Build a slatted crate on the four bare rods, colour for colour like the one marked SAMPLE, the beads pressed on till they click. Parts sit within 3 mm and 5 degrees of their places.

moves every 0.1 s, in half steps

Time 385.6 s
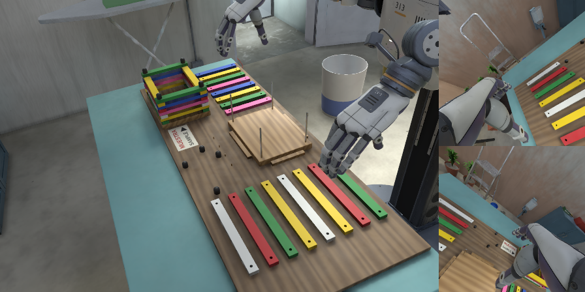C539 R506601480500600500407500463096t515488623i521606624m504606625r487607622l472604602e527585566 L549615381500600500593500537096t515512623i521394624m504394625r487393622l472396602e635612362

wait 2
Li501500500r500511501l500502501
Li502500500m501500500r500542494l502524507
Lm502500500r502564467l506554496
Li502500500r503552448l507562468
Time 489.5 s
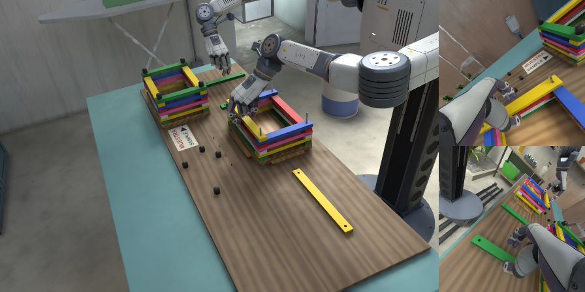C539 R486672588500600500538500408036t515521624i524573625m506572625r490540566l479539559e547603631 L503658482500600502593500538037t515479624i524427625m507427625r490458563l478460557e575602423

L511460482r500500502e509474482
L524450463l500500502e520466460
L540450438r500500502
L553460422l501500501
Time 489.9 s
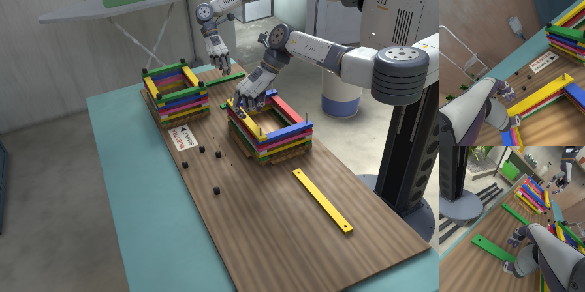C539 R486672588500600500538500408036t515521624i524573625m506572625r490540566l479539559e547603631 L509648474499600502593500538037t515479624i524427625m507427625r490459565l478460559e580596416

R500498500 L559472412r500501501l501500501
L560484410l501501501e569484422
L560496410498500500500
L560510410
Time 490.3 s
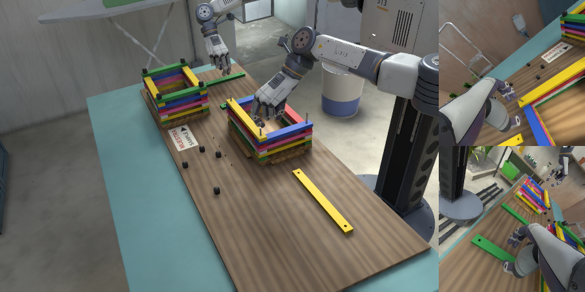C539 R486672588500600500538500408036t515521624i524573625m506572625r490540566l479539559e547603631 L519646458499600502593500538037t515479624i524427625m507427625r490460566l479461560e593593400

L560524410
L559538412
L557546413499500498500e587516448
L556550417
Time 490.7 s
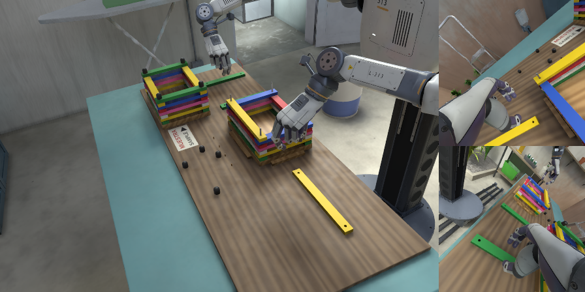C539 R486672588500600500538500408036t515521624i524573625m506572625r490540566l479539559e547603631 L532653439500600501593500538037t515479624i524427625m507427625r490460566l479461560e611597388

L553550419
L555552419
L553552421
L549554428e582512479
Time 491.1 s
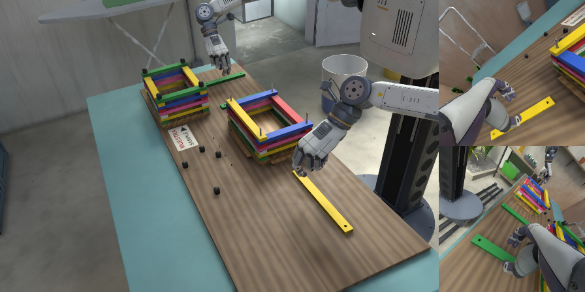C539 R486672588500600500538500408036t515521624i524573625m506572625r490540566l479539559e547603631 L543663423500600501593500538037t515479624i524427625m507427625r490460566l479461560e629602381

L536552445
L520548468
L507534487498500500500
L501516496
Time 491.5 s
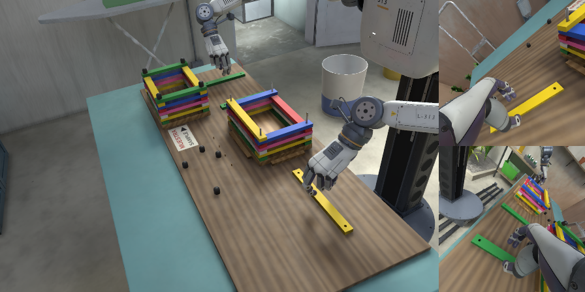C539 R486672588500600500538500408036t515521624i524573625m506572625r490540566l479539559e547603631 L547671417500600500593500538037t515479624i524427625m507427625r490460566l479461560e637604379

L500504500
hold
hold
L500510500
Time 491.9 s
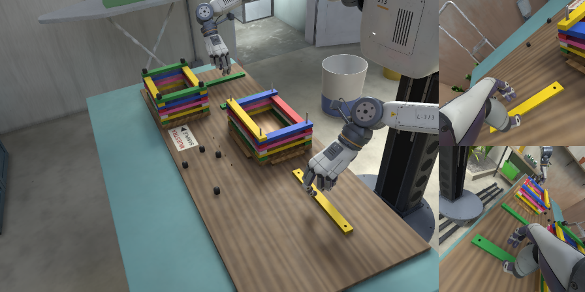C539 R486672588500600500538500408036t515521624i524573625m506572625r490540566l479539559e547603631 L547672417500600500593500538037t515479624i524427625m507427625r490460566l479461560e637604379

L500522500
L500536500
L500542500
L500538498
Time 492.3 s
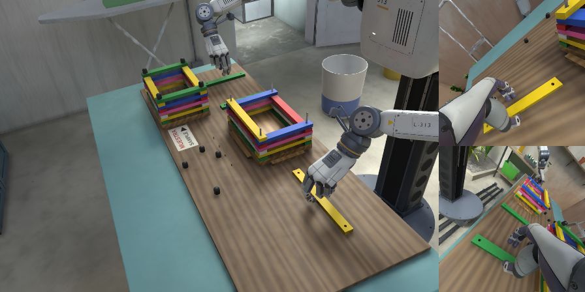C539 R486672588500600500538500408036t515521624i524573625m506572625r490540566l479539559e547603631 L547679417500600500593500538037t515479624i524427625m507427625r490460566l479461560e636607380

L502530499t500495500i499506500m500506500
L500514500t501499500i499501500m500501500
L500506502t501492499i499504499m499504499r500500499l500500499
Lt500497500i500505500m500505500r500500501l500499500
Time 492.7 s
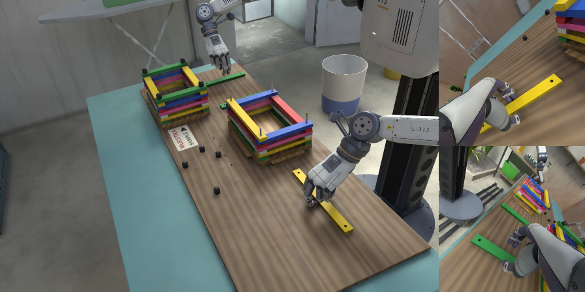C539 R486672588500600500538500408036t515521624i524573625m506572625r490540566l479539559e547603631 L547682417500600500593500538031t515476624i523430625m506430625r490460566l479461560e636609380

Lt500495500i500504500m500505500
Lt500497501i500503501m500504501r500500501l500500501
L500500500t500497500i500505500m500504500
L500486502t500496500
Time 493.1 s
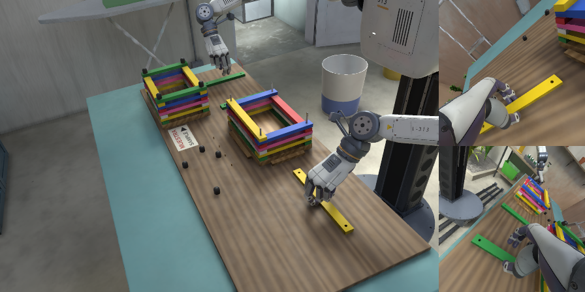C539 R486672588500600500538500408036t515521624i524573625m506572625r490540566l479539559e547603631 L547681417500600500593500538022t515473624i523436626m506436626r490460567l478461560e636609380

L499464506i500502499m500502499r500500499
L497434522t501489498i499504499m500505498r500500497l501500498e490468498
L497414538t502482494i499507497m499508496l501500497e480458499
L493404554t502480493i499509497m499509496r500500497
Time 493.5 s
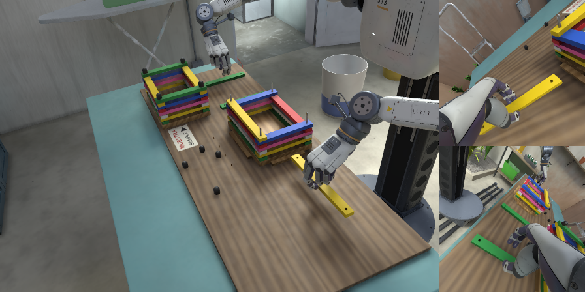C539 R486672588500600500538500408036t515521624i524573625m506572625r490540566l479539559e547603631 L546668422500600500593500538019t515471624i523436625m506437625r490460564l479461558e634604380

L492402564t502480494i499510497m499511496r500500497l501500497
L492408574r500500497
L490416582r500500497l501500498
L489434594r500500497l500500498e416466530
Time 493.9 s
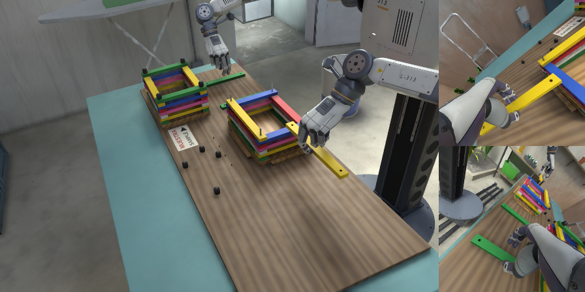C539 R486672588500600500538500408036t515521624i524573625m506572625r490540566l479539559e547603631 L545651437500600500593500538019t515471624i524437625m506437625r490460561l479461555e624598382

L488450606e403468542
L486470614r500499497l500500498e397476550
L485484616
L487494618t501481494m500510496l500499498
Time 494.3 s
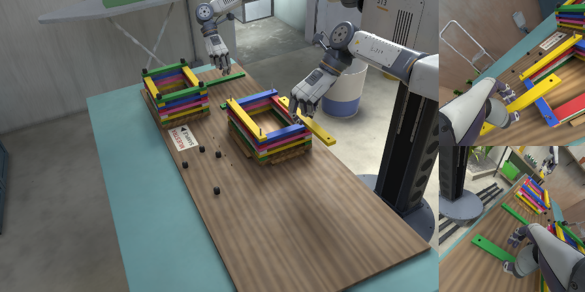C539 R486672588500600500538500408036t515521624i524573625m506572625r490540566l479539559e547603631 L542645459500600500593500538019t515471624i524437625m506437625r491460558l479461553e604593392

L487498618
L487498618r499499499e406496586
L487498618e413496593
L488498614l500499499e422496598
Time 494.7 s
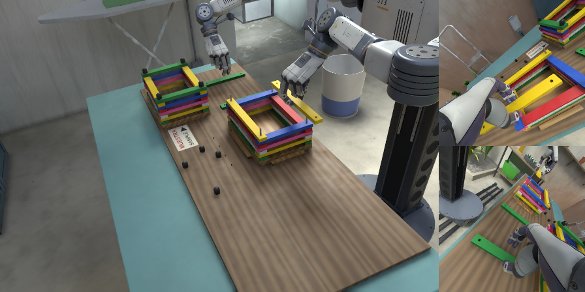C539 R486672588500600500538500408036t515521624i524573625m506572625r490540566l479539559e547603631 L539645483500600500593500538019t515471624i524437625m507437625r490459557l479460552e585592409

L488500604r500499499e436504591
L491510578e456506567
L495522546
L498516518502500500500
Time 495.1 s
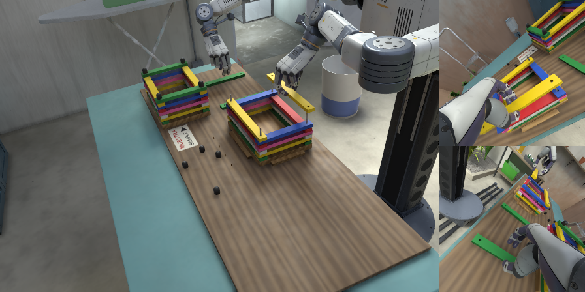C539 R486672588500600500538500408036t515521624i524573625m506572625r490540566l479539559e547602630 L537647497500600499593500538019t515471624i524437625m507437625r490458556l478459551e575593423

L501506504
hold
hold
hold
L498504500498502500500
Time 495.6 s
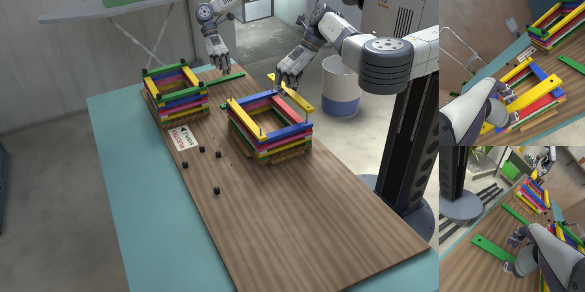C539 R486672588500600500538500408036t515521624i524573625m506572625r490540566l479539559e547602630 L538647497500600500593500538019t515471624i524437625m507437625r490458556l478459551e575594424

L496508499496502499500
L498514500
L500520500
L500528500
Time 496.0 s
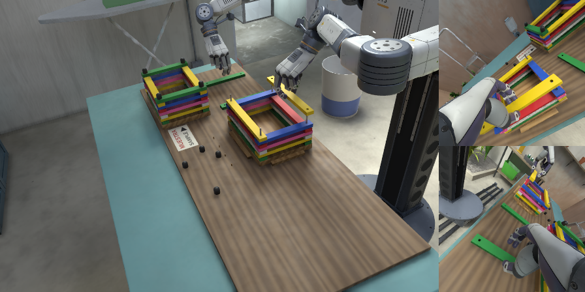C539 R486672588500600500538500408036t515521624i524573625m506572625r490540566l479539559e547602630 L537650497501600499593500537019t515471624i524437625m507437625r490458556l478459551e575595424

L500534500
L500538500
L500538500t501486496i499507498m499507497r500499500
L500526500t500495499i500502499m500503499
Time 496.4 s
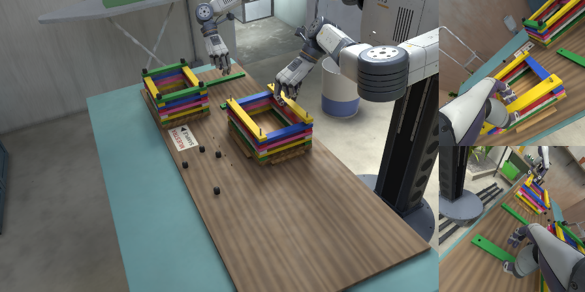C539 R486672588500600500538500408036t515521624i524573625m506572625r490540566l479539559e547602630 L537657497501600499593500537019t515471624i524437625m506437625r490458556l478459551e575600425

L500512500t500501500i500499500m500499500r500501500
Lt500503500i500497500m500497500r500501500
Lt500505500i500495500m500495500
Lt500508500i500491500m500490500r500500503l500500503
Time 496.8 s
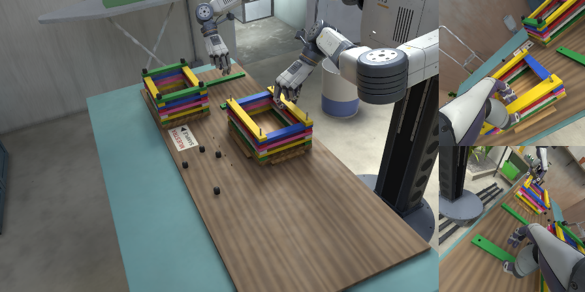C539 R486672588500600500538500408036t515521624i524573625m506572625r490540566l479539559e547602630 L537658497500600499593500537024t515473625i524435625m506435626r490458556l478459551e575601425

Lt500505500i500494500m500493500r500501504l500501503
Lr500501508l501502506
hold
R500506500 L500492498t500502500i500498500m500498500l500500503
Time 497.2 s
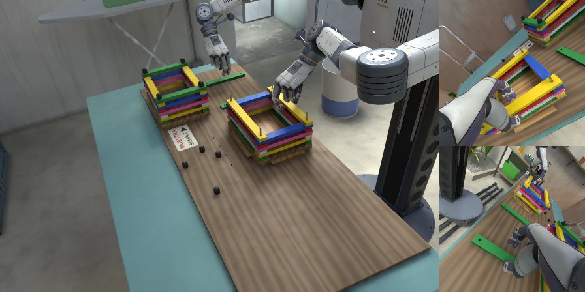C539 R486672588500600500538500408036t515521624i524573625m506572625r490540566l479539559e547602630 L537658497500600499593500537037t515479624i524428625m506427626r490460563l479461557e575601425

R500516500 L501476496r500500502l500500502
R500530500 L505460479m500499500r500500502l500500502e510468476
R502540500 L514450452
R502542500 L523454423
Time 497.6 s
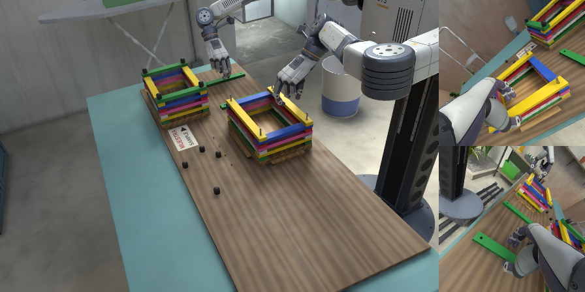C539 R486677588500600500538500408036t515521624i524573625m506572625r490540566l479539559e546604630 L539652492500600499593500537040t515481624i524426625m506426626r490460566l479461559e577596420

R502532500 L530464404
R500520498t500511500i499489500m500490500 L535476395
R500510498t500504500i499498500m500498500 L534480391e588482403
R498504500i500496500m500497500 L533486393e598482407
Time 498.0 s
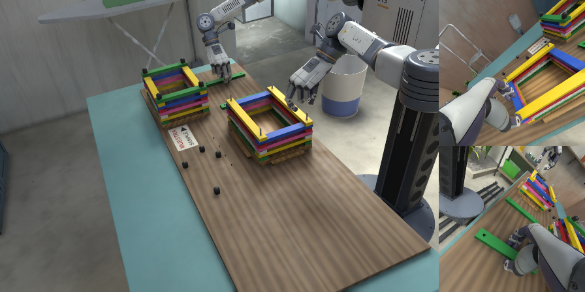C539 R486681588500600500538500408025t515526624i524567626m506567625r490540566l479539559e545605629 L545646473500600499593500537040t515481624i524426625m506426626r490460566l479461559e591592402

Rt500503500i500495500m500495500 L534490391
Ri500496500m500495500 L533494393
Ri500495500m500495500 L533494393
R500496500i499497499m500499499 L533494393500500500500e631498438
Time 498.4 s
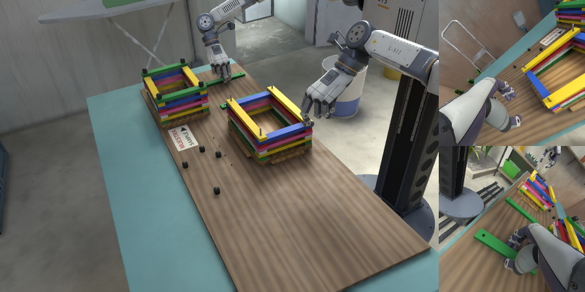C539 R486681588500600500538500408022t515528624i524565626m506564626r490540566l479539559e545605629 L551644453500600499593500537040t515481624i524426625m506426626r490460566l479461559e614592386

R501478496t501509498i499496499m500495498r500500498l500500499 L533494393e632498453
R508460477t501517495i499493498m500492497r500500497l500500497 L534492391e632500465
R517446449t502520493i499492497m500491496 L534494389e634504474
R526444420i499490497m499490496r500500497 L537494388502500500500e631506488
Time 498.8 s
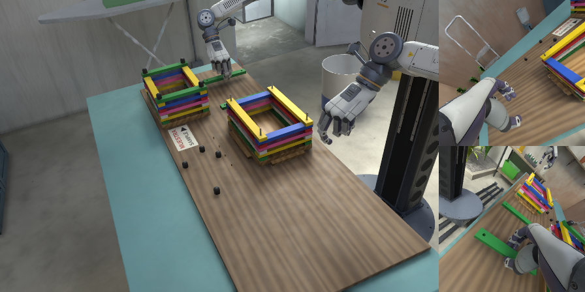C539 R488675583500600500538500408019t515530624i524564625m507564625r490540564l479539557e547602630 L559643429500600499593500537040t515481624i524426625m506426626r490460566l479461559e640592379

R531448403t501518494m499489496r500500497l501501498 L534494389e625506496
R534454397l501501498 L533494395
R535456395m500490496r500500497l501501498 L531496401
R533456395l500500498 L526494414
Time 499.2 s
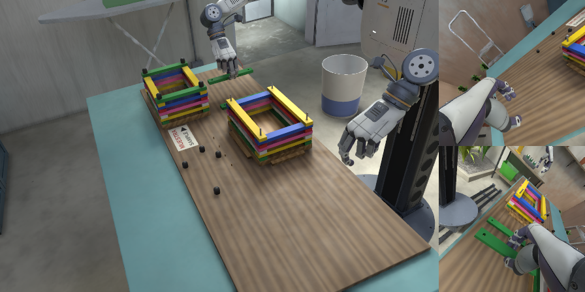C539 R493666566500600500538500408018t515529624i524563625m506563625r490540561l479540555e546601630 L565642411500600500593500536040t515481624i524426625m506426626r490460566l479461559e663593379

R533456395r500501497l500500498 L521496433
R535456395 L512498460
R535456395r500501498l500501498 L504500483
R535456395
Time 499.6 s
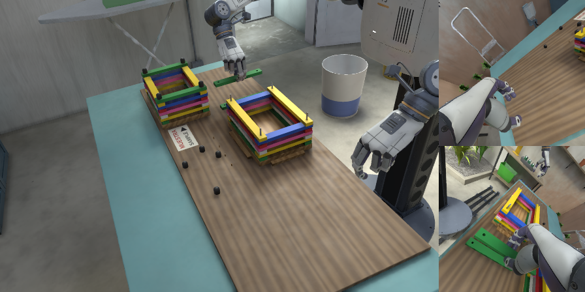C539 R501657543500600500538500408018t515529624i524563625m507563625r490541558l479541552e541603625 L569641399500600500593500536040t515481624i524426625m506426626r490460566l479461559e671594380

R533456395t501519494r500501498e457508456
R532456397e454502451
R532456399
R529470417i499491498r499501499
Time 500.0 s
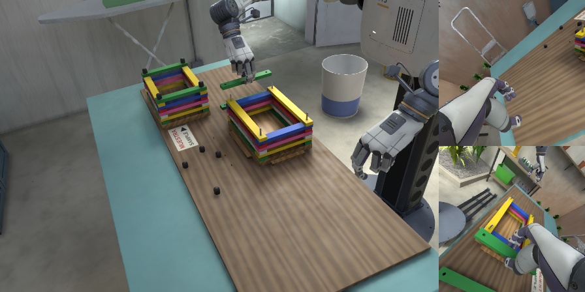C539 R508648522500600500538500408018t515530624i524563625m507563625r490542556l478541551e532604615 L569641399500600500593500537040t515481624i524426625m506426626r490460566l479461559e670594380

R520492443 L500498500
R511508472
hold
R500502498
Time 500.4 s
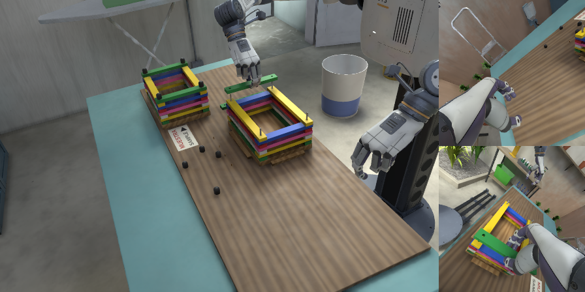C539 R510647514500600500538500408018t515530624i524563626m507563625r490543556l478541551e528606610 L568641399500600500593500537040t515481624i524426625m506426626r490460566l479461559e670594380

hold
hold
R500504498500500498500
R500508498501500496500
R500512498
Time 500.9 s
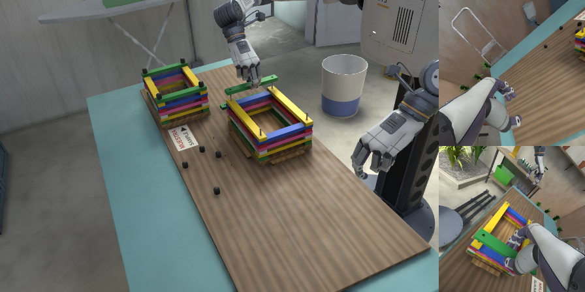C539 R511648514501600500538500408018t515530624i524563626m507563625r490543556l478541551e528606610 L569641399500600500593500537040t515481624i524426625m506426626r490460566l479461559e670594380

R500516500
R500520500
R500522500
R498526500
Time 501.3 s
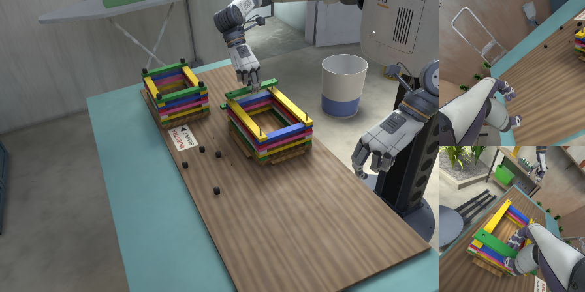C539 R511652514502600500538500408018t515530624i524563626m507563625r490543556l478541551e528607610 L569641399500600500593500537040t515481624i524426625m506426626r490460566l479461559e670594380

R498526500t501514496i499493498m499492497
R500520500t500505499i500498499m500497499
R500510500t500499500i500501500m500501500
Rt500497500i500503500m500503500
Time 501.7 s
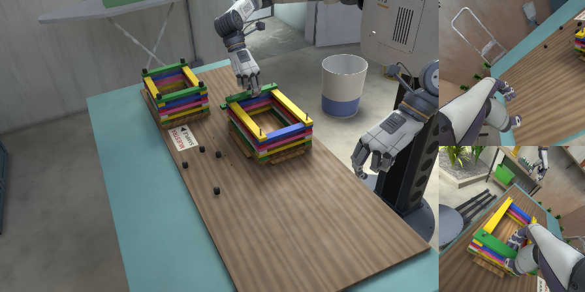C539 R510656514502600500538500408021t515528624i524564626m507564625r490543556l478541551e528609610 L569641399500600500593500537040t515481624i524426625m506426626r490460566l479461559e670594380

Rt500496500i500505500m500505500
Rt500492500i500509500m500509500r500500503l500499502
Rt500495500i500507500m500507500r500499504l500498505
Ri500504500m500504500r500498507l500499504
